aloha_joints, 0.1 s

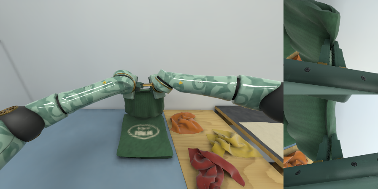R joints 117 19 -102 80 -145 63 -47, 735 -57 1090, 84 14 -52, 48 25 84, 6. L joints 101 17 -79 79 60 -76 -14, 735 38 1090, 85 -15 -50, 48 -15 87, 6. Torso joints 254. Base. Head 0 26. Camera 194 0 1320, 90 0 -43, 0 -100 0
[1.771, 0.296, -1.371, 1.377, 1.051, -1.327, -0.241, 0.06, 2.042, 0.332, -1.777, 1.392, -2.527, 1.104, -0.828, 0.06, 0.254, 0.000, 0.000, 0.000, 0.001, 0.449]

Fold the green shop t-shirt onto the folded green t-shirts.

[1.757, 0.330, -1.396, 1.472, 1.092, -1.384, -0.148, 0.05, 2.025, 0.373, -1.778, 1.493, -2.543, 1.142, -0.763, 0.04, 0.254, 0.000, 0.000, 0.000, 0.002, 0.449]
